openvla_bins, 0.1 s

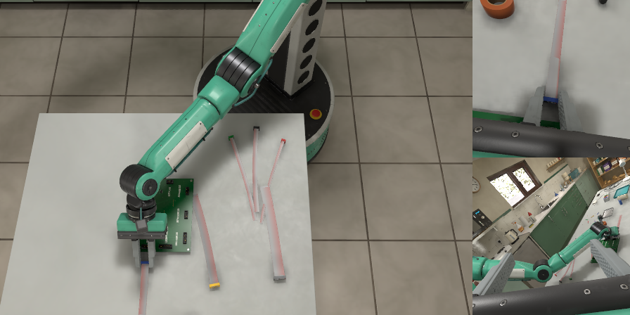R -388 -443 1201, 64 71 -30, -71 69 14, 110. L -221 251 1317, 0 94 35, -100 -1 1, 22. Camera 1303, 0 -47 -88

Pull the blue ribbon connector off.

128 128 128 128 128 128 255 128 128 128 128 128 128 0
